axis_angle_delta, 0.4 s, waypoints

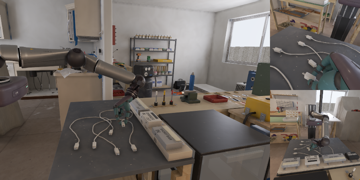R 604 -79 42, 2 -47 -88, -100 -6 0, 1, tips 18 37 124, 16 60 125, 7 45 63, -10 43 56, -22 42 51. Base. Camera 449 -810 394, 27 93 -25, 96 -27 3

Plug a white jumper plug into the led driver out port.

position: 0.6 11.1 3.3; rotation: 0.01 0.00 1.00 26.0; gripper: 0.0; thumb: -0.1 1.2 -0.5; index: 0.2 -1.4 -0.5; middle: 0.0 -0.1 0.1; ring: 0.0 0.0 0.0; little: 0.0 0.0 0.0
base: 0.0 0.0 0.0
